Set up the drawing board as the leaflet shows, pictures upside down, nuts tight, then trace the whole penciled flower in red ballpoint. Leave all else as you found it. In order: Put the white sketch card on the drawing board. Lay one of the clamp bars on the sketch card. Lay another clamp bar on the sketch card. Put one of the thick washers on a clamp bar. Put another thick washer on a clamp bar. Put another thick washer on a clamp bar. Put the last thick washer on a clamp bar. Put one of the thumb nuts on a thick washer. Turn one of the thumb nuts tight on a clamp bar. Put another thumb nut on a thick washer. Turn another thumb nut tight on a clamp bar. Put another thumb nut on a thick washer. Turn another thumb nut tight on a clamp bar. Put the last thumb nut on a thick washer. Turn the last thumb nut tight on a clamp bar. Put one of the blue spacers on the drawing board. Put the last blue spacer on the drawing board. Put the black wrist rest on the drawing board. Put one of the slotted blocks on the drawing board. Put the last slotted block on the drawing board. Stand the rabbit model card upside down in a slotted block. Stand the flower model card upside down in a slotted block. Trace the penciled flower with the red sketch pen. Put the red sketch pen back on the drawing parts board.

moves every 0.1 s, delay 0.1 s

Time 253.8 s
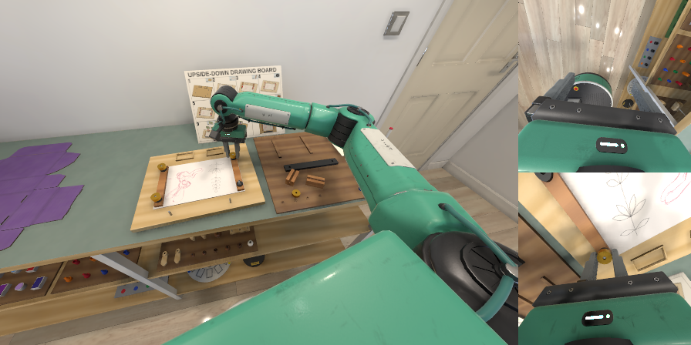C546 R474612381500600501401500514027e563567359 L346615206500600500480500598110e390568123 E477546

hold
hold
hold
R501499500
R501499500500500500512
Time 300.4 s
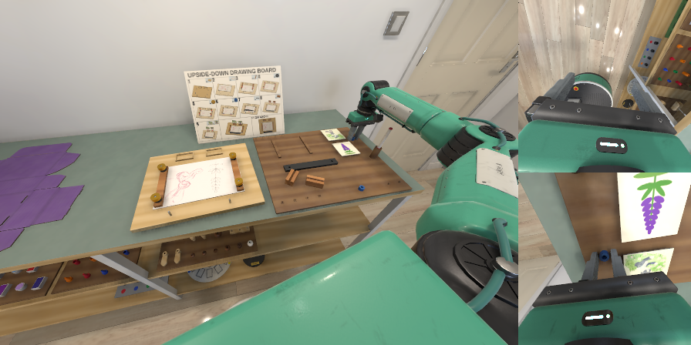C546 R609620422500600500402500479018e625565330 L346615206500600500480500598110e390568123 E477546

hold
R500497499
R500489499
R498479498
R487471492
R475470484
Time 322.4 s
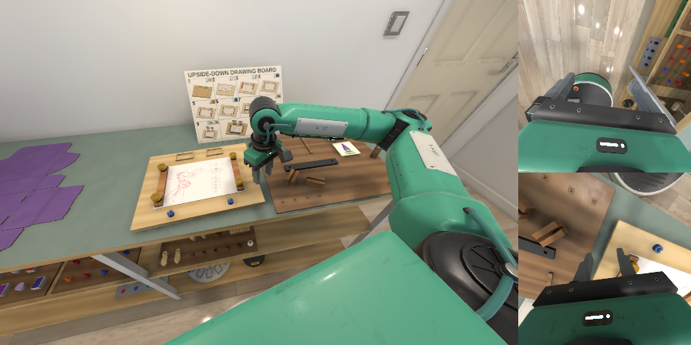C546 R504607349500600500434500425046e593565352 L346615206500600500480500598110e390569124 E477546

R549502530500469500500
R549502530501468500500
R548502530501469500500
R547502530500470500500
R543503527500472500500
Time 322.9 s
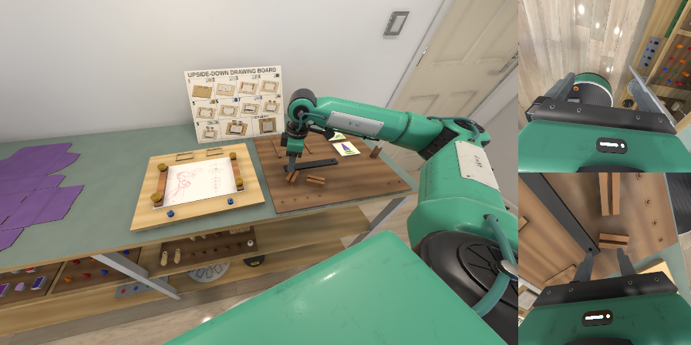C546 R530608366499600501485500401046e616565338 L346615206500600500480500598110e390569124 E477546

R537504523500475500500
R528506516500482499500
R518507511501488499500e509497492
R508504505501494500500
R503500501
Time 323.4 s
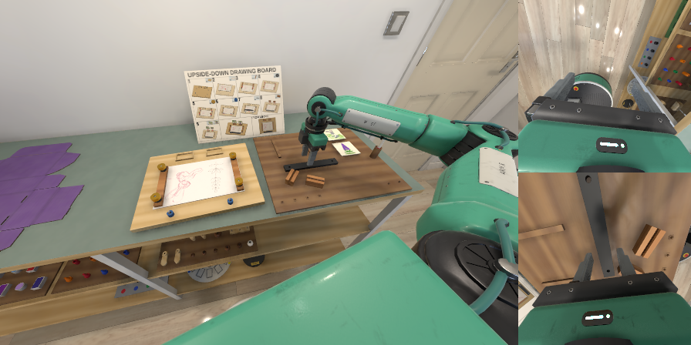C546 R545611375500600500519500402046e625564330 L346615206500600500480500598110e390569124 E477546

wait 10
R500499499
hold
hold
hold
R500506500
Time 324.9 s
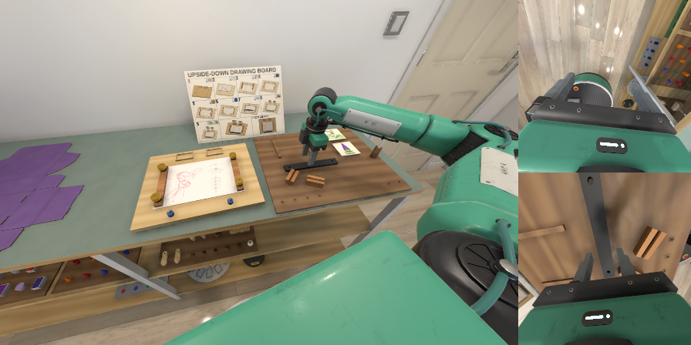C546 R545611375500600501520501402046e626564330 L346615206500600500480500598110e390569124 E477546

R500512500
R500516500
R500516499
R500512499
R500508499
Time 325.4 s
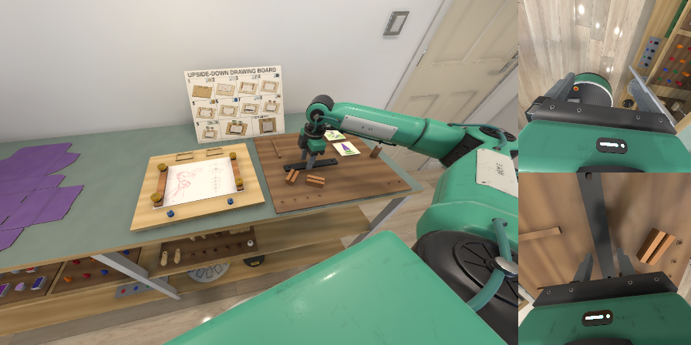C546 R545617376500600501520501402046e625566330 L346615206500600500480500598110e390569124 E477546

hold
R501501499
R501500499500500500460
R500499499500500500460
R500499500500500500460
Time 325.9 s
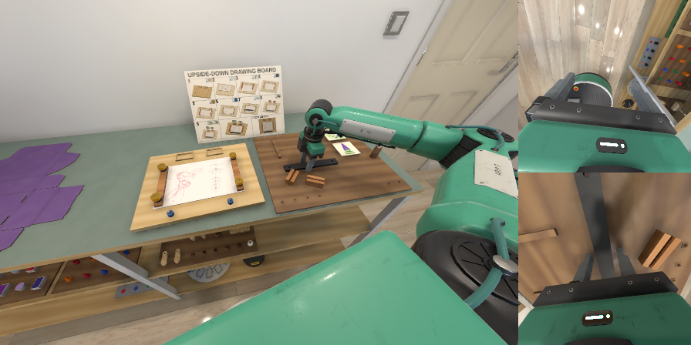C546 R545620376500600501520501402046e625566330 L346615206500600500480500598110e390569124 E477546

hold
hold
hold
R501499499500500500460
R501499499500500500490
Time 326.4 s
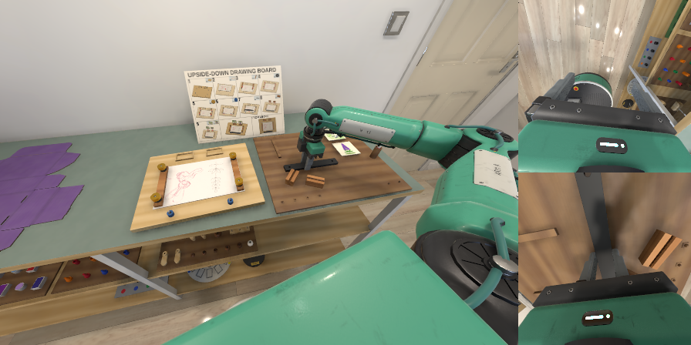C546 R545620376500600501520501402029e625566330 L346615206500600500480500598110e390569124 E477546

R500497499500500500490
R500489499500500500490
R498478498
R487471492
R473470485
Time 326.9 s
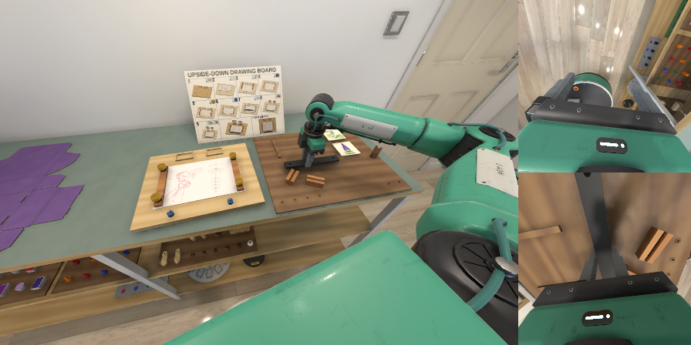C546 R544614375500600501520501402029e625565330 L346615206500600500480500598110e390569124 E477546

R460478478500499500500
R452489474e471497525
R449496472e465498527
R449498472500499500500
R450499471
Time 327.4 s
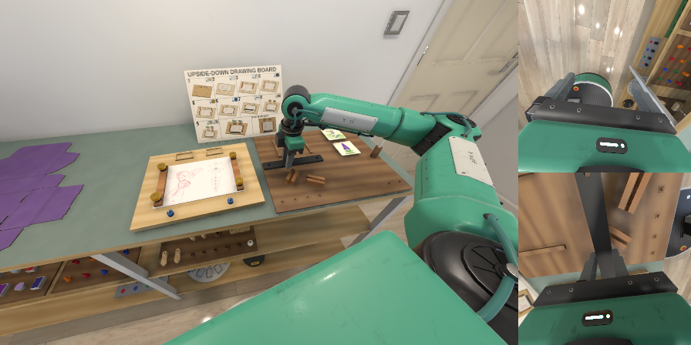C546 R523606364500600501521501402029e612563341 L346615206500600500480500598110e390569124 E477546

R449500471
R449500471500499501500
R450499472
R450499472500499500500
R449499472
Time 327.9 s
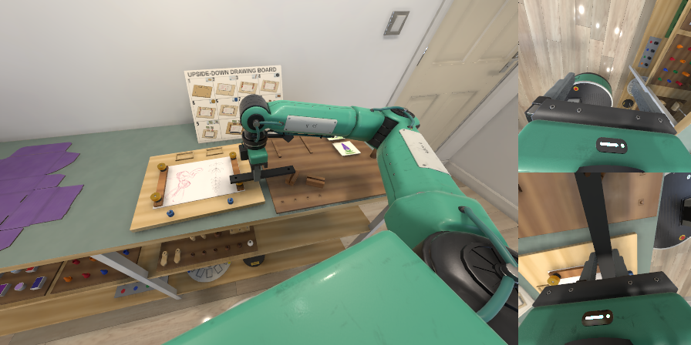C546 R496606349500600501523501403029e588565354 L346615206500600500480500598110e390569124 E477546

R449499471
R450499471500499501500e444496508
R451499472e443497504
R452499473500499501500e442499500
R454500474
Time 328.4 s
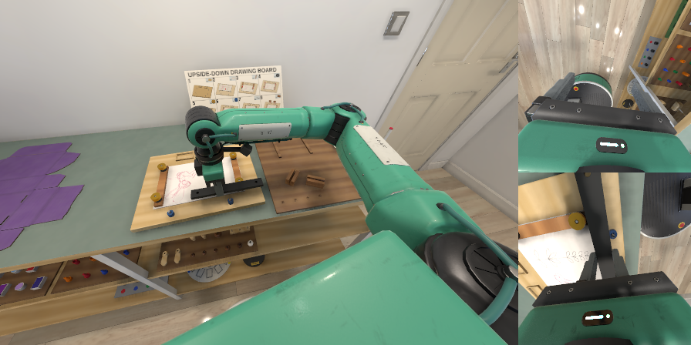C546 R469607335500600501524500403029e557565359 L346615206500600500480500598110e390569124 E477546

R459501477500499501500
R470503483
R481505488
R491503494
R498500498
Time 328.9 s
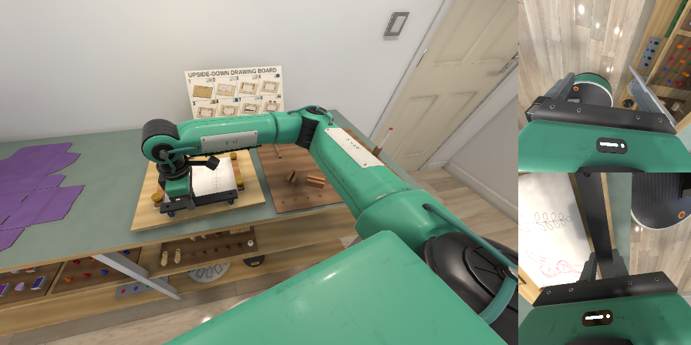C546 R449609324500600500525500403029e535566357 L346616206500600500480500598110e391569124 E477546

hold
hold
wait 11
R502500499
R502502499
R501504499
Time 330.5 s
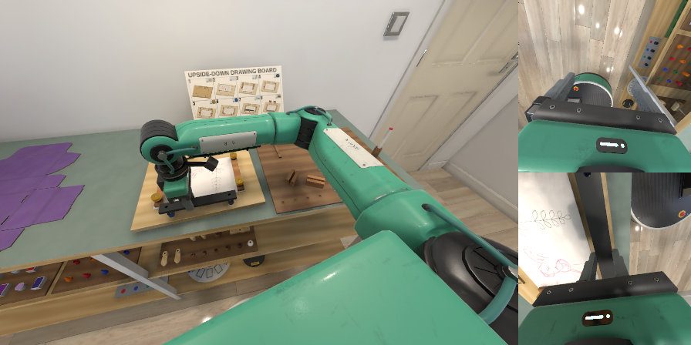C546 R449609324499600500525500403029e535566357 L346616206500600500480500598110e391569124 E477546

R501504500
R501504500
R501504500
R501504499
R501504499
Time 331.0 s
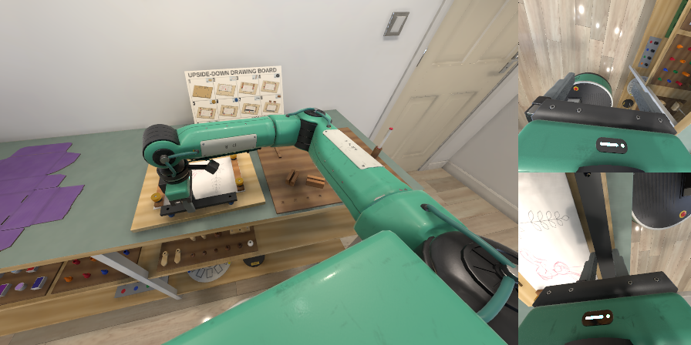C546 R449611324499600500525500403029e535568357 L346616206500600500480500598110e391569124 E477546

R501505499
R502505499
R502503500
R501500500
hold
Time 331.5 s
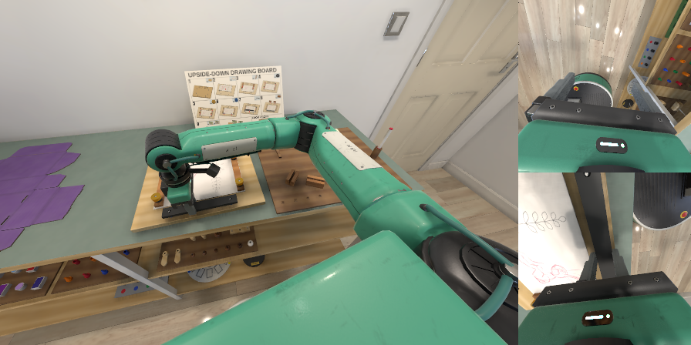C546 R449614324500600500525500403029e535569357 L346616206500600500480500598110e391569124 E477546

hold
R501500499500500500512
hold
hold
R501499500
R501494500
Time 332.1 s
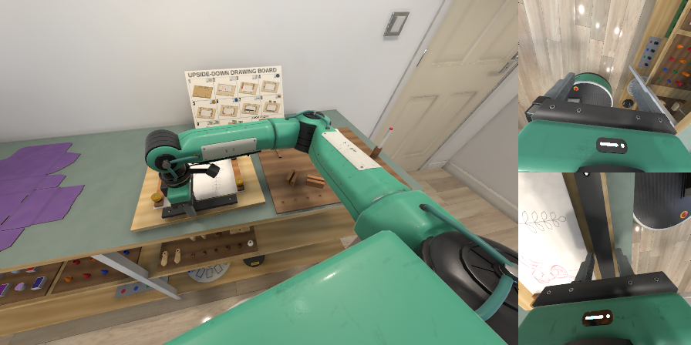C546 R449614324500600500525500403041e535569357 L346616206500600500480500598110e391569124 E477546

R501485500
R508477502500498500505
R520474507500494500500
R534478514500490500500
R544488519500488500500
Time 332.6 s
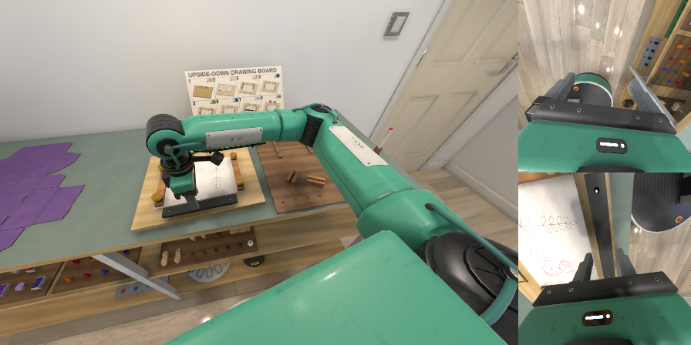C546 R454605326500600500531501405046e538565358 L346616206501600500480500598110e391569124 E477546

R549496520500486500500
R551500521500485500500
R551501521500486500500
R550502520500486500500
R550501520500486499500
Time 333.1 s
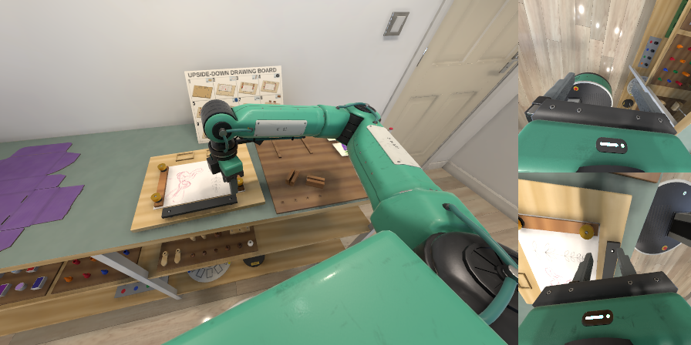C546 R480604337499600500554501416046e566565359 L346616206500600500480500598110e391569124 E477546

R550501521500485499500
R550501521500485500500
R551502520500486500500
R550502520500486499500e551497478
R549502520500486499500
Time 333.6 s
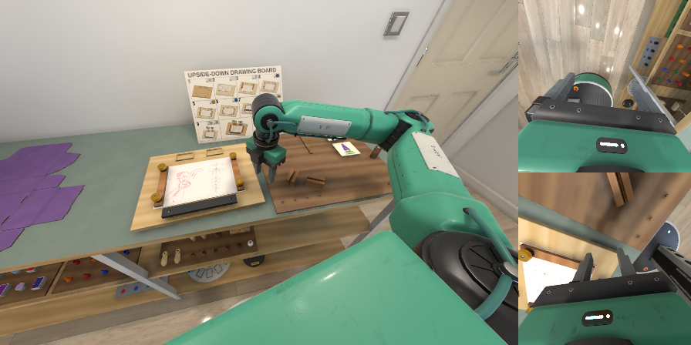C546 R506605348499600500574501433046e595566351 L346616206500600500480500598110e390569124 E477546

R546502519500487500500
R543503517500488500500
R536504514500490499500
R525506510501493499500
R514505505501496500500
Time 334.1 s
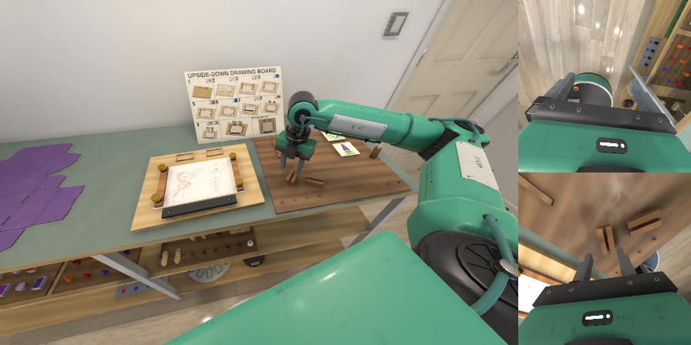C546 R526607357500600500586500450046e616565338 L346616206500600500480500598110e390569124 E477546

hold
R501500500
hold
hold
hold
R501499499
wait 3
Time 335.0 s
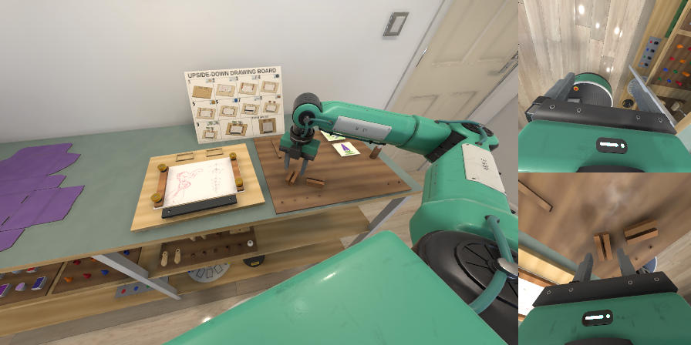C546 R530608358500600501588501453046e619566336 L346616206500600500480500598110e390569124 E477546

R500506500
R500513500
R500518500
R501519500
R501515499
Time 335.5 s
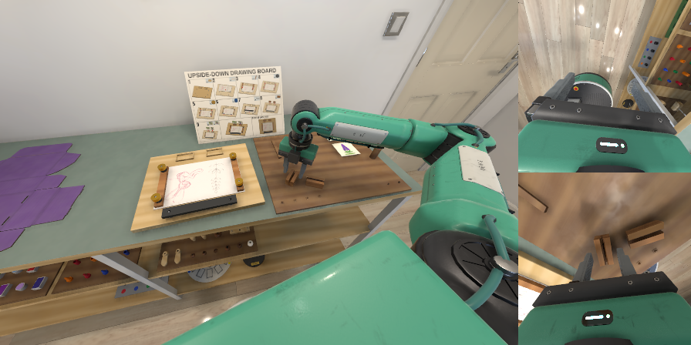C546 R529613358500600501588501453046e619567336 L346616206500600500480500598110e390569124 E477546

R501509499
R500504499
hold
hold
R501499500500500500460
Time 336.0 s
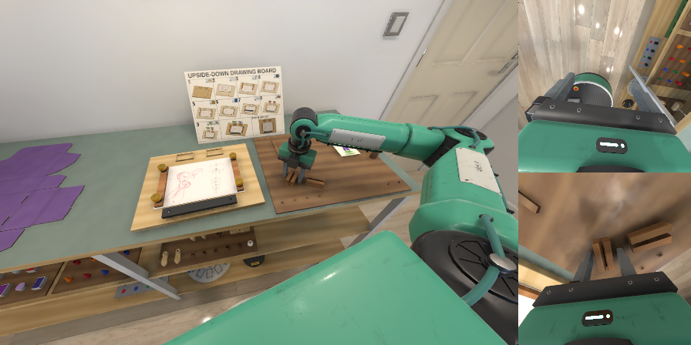C546 R529618358500600501588501453046e619569336 L346616206500600500480500598110e390569124 E477546

R501499499500500500460
R501499499500500500466
hold
R501498500
R500490500
R498480500
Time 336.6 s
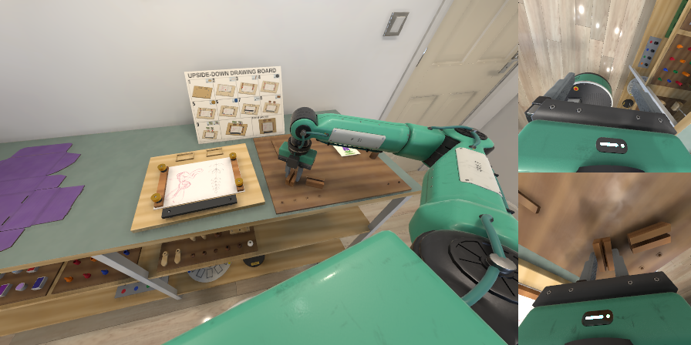C546 R530618358500600501588500453029e619569335 L346616206500600500480500598110e390569124 E477546

R486473503500503500500
R472473507500507500500e473492522
R458480511500509500500e460494529
R451489513500511500500e452497530
R448495513500512500500
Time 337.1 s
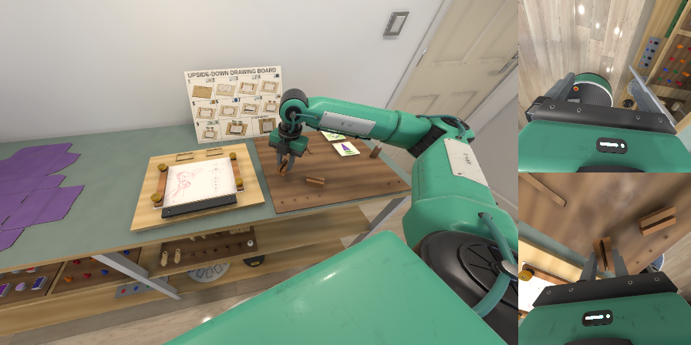C546 R519606361500600501584501446029e608565344 L346615206500600500480500598110e390569124 E477546

R447496514501512500500
R447496514501511501500
R447497514501512501500
R448497514501512501500
R448497514500512500500
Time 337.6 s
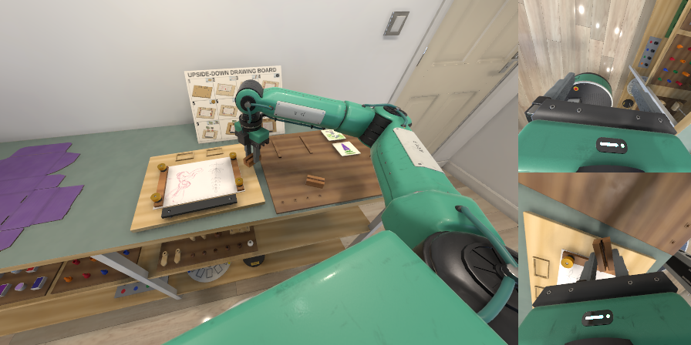C546 R490604369500600500570500428029e580565356 L346615206500600500480500598110e390569124 E477546

R447497514500512500500
R447498514501512501500
R448497514501512501500
R448497514501512501500
R448497514501511501500
